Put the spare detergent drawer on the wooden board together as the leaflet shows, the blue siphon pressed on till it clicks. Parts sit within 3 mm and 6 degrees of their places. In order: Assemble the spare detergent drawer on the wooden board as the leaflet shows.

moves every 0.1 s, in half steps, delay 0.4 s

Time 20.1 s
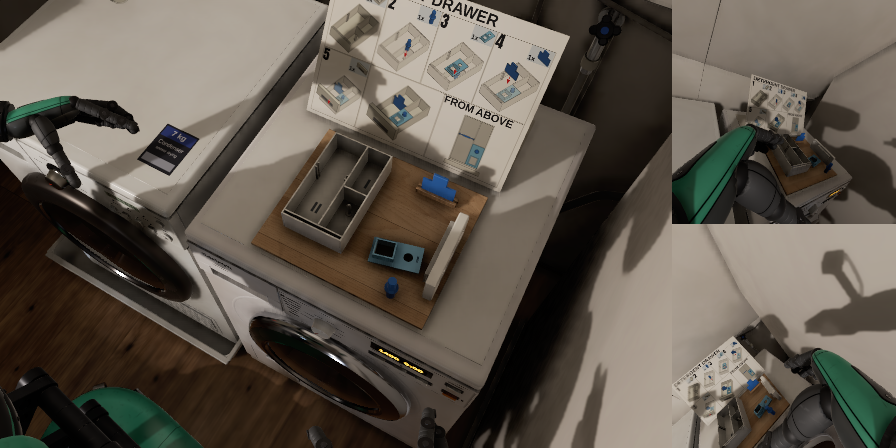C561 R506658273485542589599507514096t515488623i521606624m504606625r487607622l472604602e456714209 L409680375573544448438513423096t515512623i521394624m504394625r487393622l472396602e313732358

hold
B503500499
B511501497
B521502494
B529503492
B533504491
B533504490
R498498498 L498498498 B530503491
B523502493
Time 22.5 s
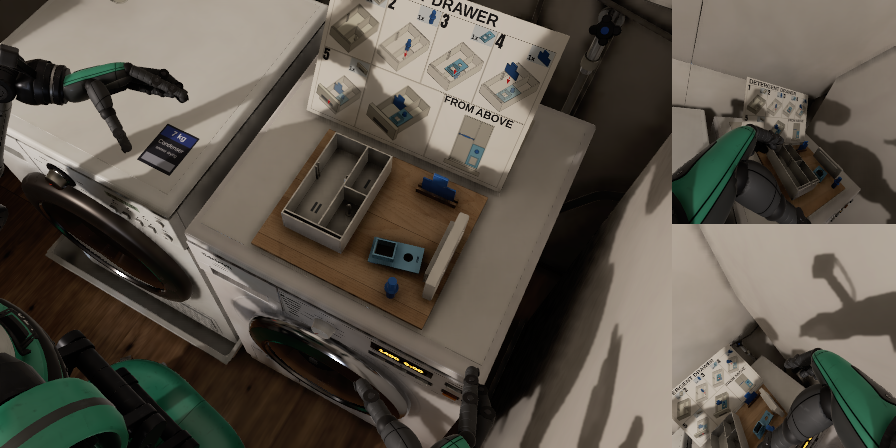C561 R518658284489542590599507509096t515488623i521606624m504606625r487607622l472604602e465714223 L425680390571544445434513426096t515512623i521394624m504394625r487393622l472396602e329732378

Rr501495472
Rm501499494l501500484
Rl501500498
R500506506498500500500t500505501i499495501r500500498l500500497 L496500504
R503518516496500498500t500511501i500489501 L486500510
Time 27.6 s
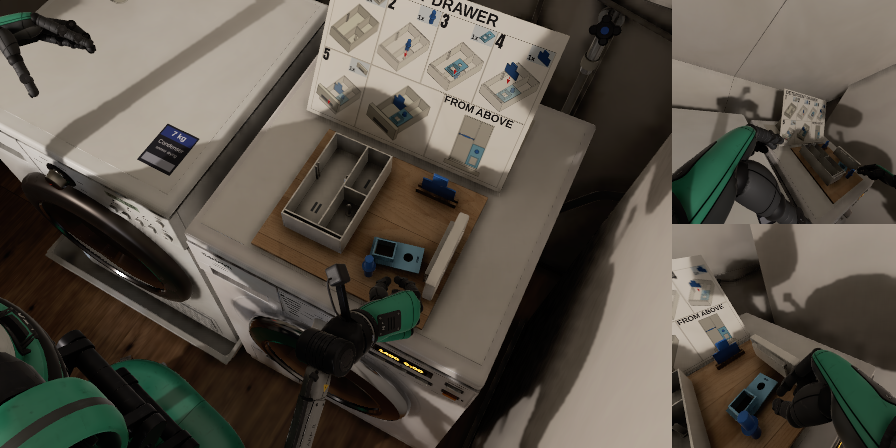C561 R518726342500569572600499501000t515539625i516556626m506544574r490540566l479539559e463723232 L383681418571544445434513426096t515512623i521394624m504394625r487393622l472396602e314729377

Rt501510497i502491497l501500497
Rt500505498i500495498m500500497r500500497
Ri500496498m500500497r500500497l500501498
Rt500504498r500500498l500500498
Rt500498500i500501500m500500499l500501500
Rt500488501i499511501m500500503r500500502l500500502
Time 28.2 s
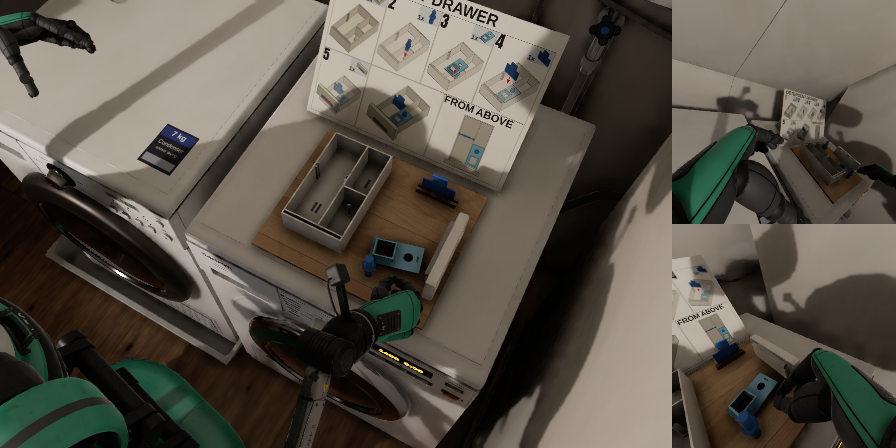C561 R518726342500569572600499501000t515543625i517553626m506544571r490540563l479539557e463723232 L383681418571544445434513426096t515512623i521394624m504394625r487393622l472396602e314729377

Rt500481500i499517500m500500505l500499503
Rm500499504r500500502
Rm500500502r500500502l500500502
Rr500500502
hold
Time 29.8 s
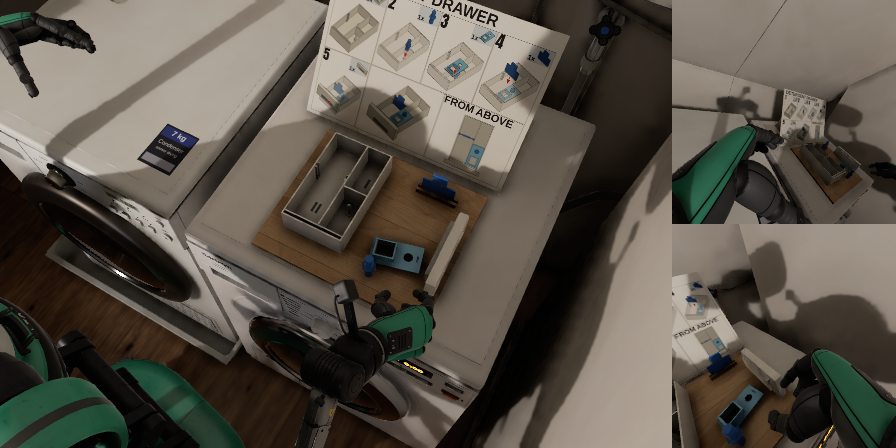C561 R521715331500569572600499502020t515523624i515571625m506544574r490540566l478539559e463718225 L383681418571544445434513426096t515512623i521394624m504394625r487393622l472396602e314729377

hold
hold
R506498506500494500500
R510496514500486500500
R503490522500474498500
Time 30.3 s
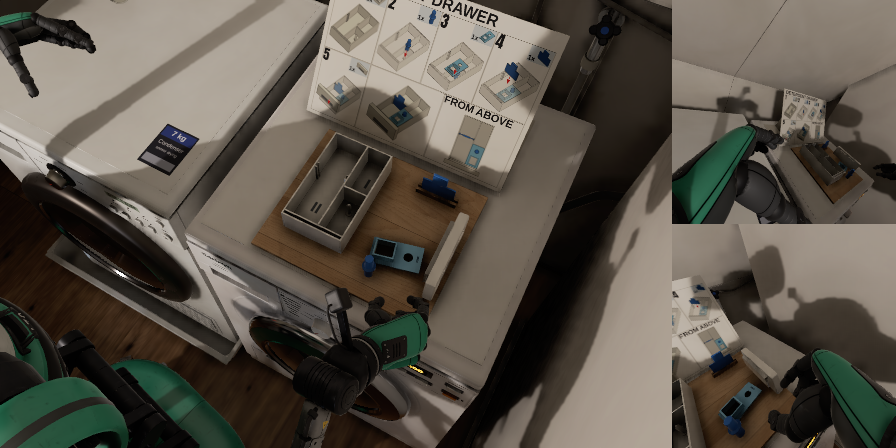C561 R518713328498569572600500503020t515523624i515571625m506544574r490540566l478539559e461718223 L383681418571544445434513426096t515512623i521394624m504394625r487393622l472396602e314729377

R493488528500464498500
R483494535500462500500
R481500537500466500500e526476507
R485506531502480500500e518486507
R489510520502492500500t500501500
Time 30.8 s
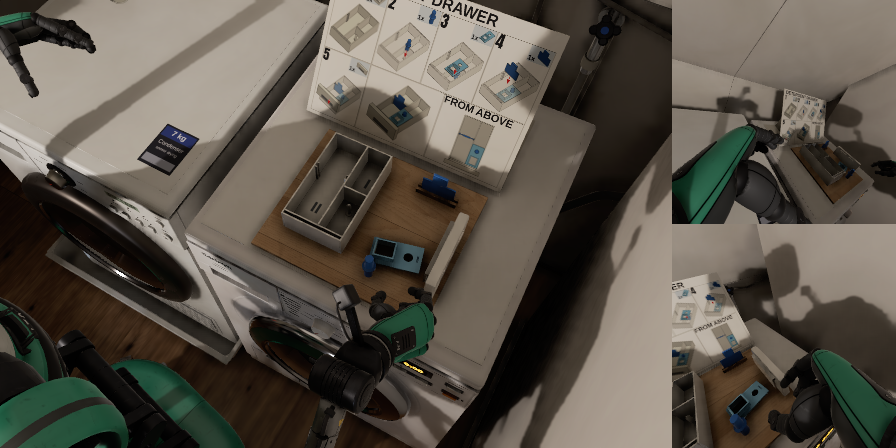C561 R519712331491569572599499513020t515523624i515571625m506544574r490540566l478539559e464716224 L383681418571544445434513426096t515512623i521394624m504394625r487393622l472396602e314729377

R492508510
hold
hold
R500500500
R500500502
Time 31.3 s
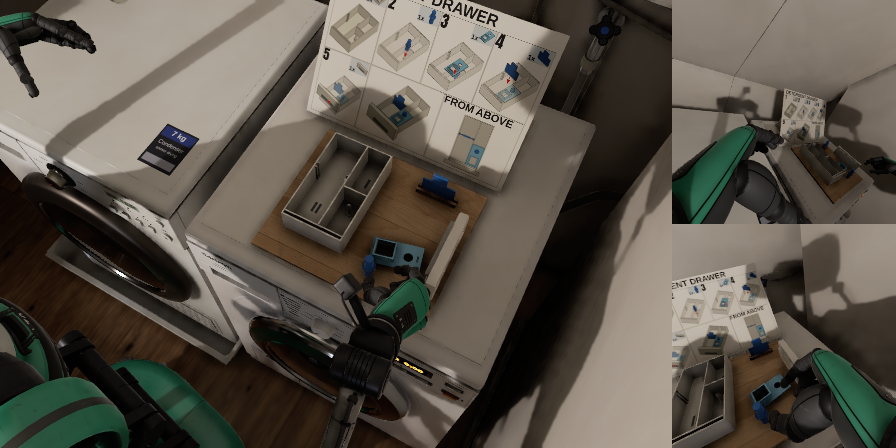C561 R514713339474569567593499537019t515523624i515571625m506544574r490540566l478539559e469712226 L383681418571544445434513426096t515512623i521394624m504394625r487393622l472396602e314729377

R498506506
R494514514
R489524524
R485532533
R485536535
R487534534500500500500
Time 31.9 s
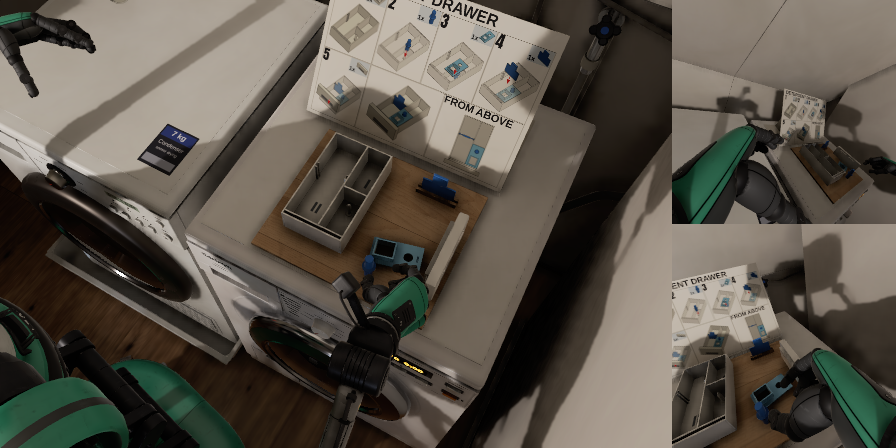C561 R514714340474569568593499537019t515524624i515571625m506544574r490540566l478539559e469712226 L383681418571544445434513426096t515512623i521394624m504394625r487393622l472396602e314729377

R489530528
R491524522
R492516514
R494508508
R498504504
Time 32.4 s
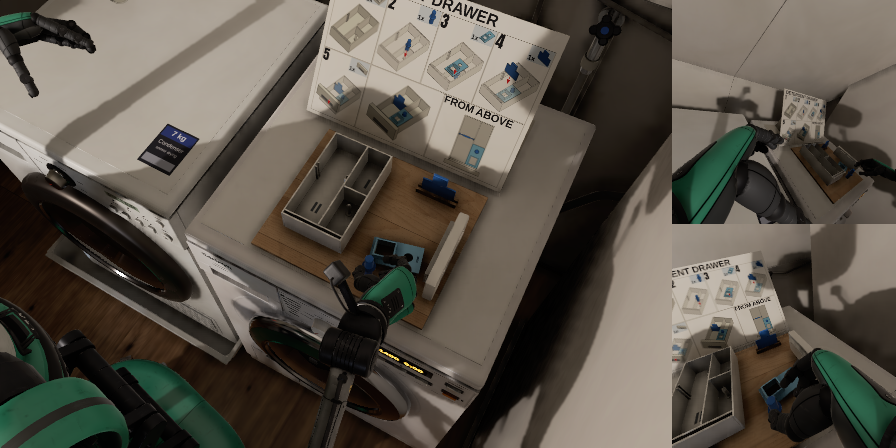C561 R511722348474569568593499537019t515524624i515571625m506544574r490540566l478539559e469716231 L383681418571544445434513426096t515512623i521394624m504394625r487393622l472396602e314729377

hold
hold
Rt500502500i499498500
Rt500504500i499496500
Rt500504500i500496500
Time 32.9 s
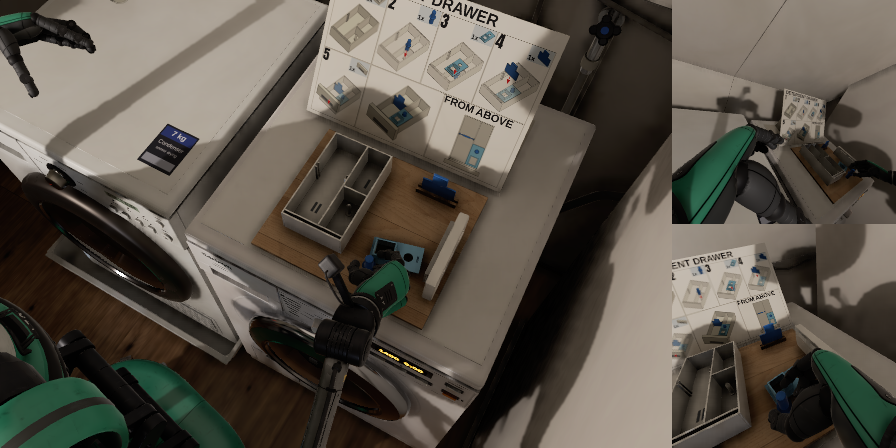C561 R509726352474569568593499536019t515524624i515571625m506544574r490540566l478539559e469719234 L383681418571544445434513426096t515512623i521394624m504394625r487393622l472396602e314729377

Rt500504500i500495500
Rt500504500i500495500
Ri500495500
Rt500503500i501495500
Rt500503500i501495500
Rt500504500i501495500
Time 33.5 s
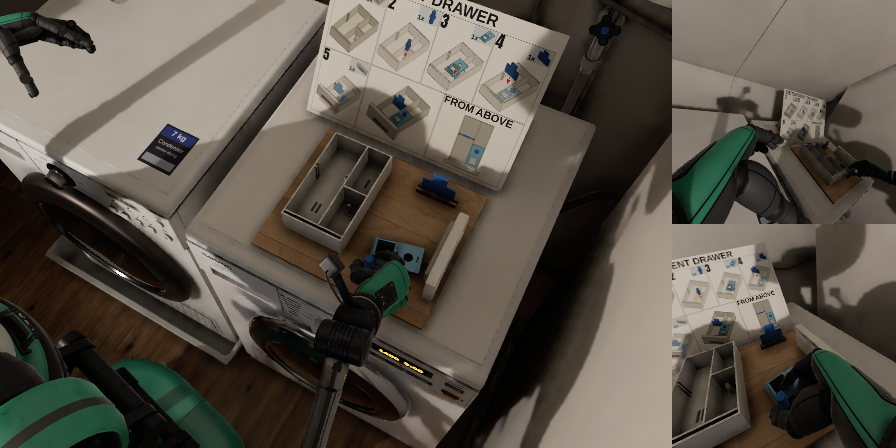C561 R509726352474569568593499536012t515528624i515566626m507544574r490540566l478539559e469719234 L383681418571544445434513426096t515512623i521394624m504394625r487393622l472396602e314729377

Rt500504500i500495500
Rt500501500i500498500
Rt500504499i501494498m500500499r500501499
Rt501509497i502490496m500500497r500500497l501500497
Rt501511496i502489495
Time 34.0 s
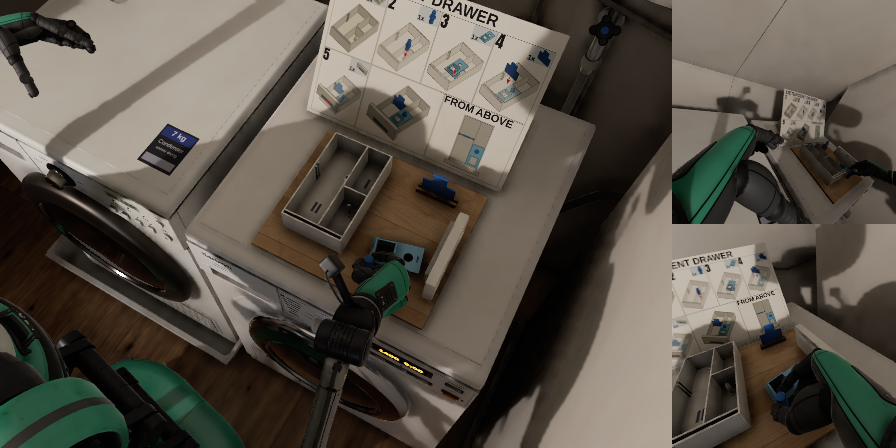C561 R509726352474569568593499536004t515532624i516559626m507544574r490540566l478539559e469719234 L383681418571544445434513426096t515512623i521394624m504394625r487393622l472396602e314729377

Rt501511496i501490496m500500497r500500497
Rt501512497i502489497m500500497r500500497l501501498
Rt500508498i501493498m500500497l501501498
Rt500505499i501495499m500500497r500500497l500500498
Rm500500497r500501498l500500498
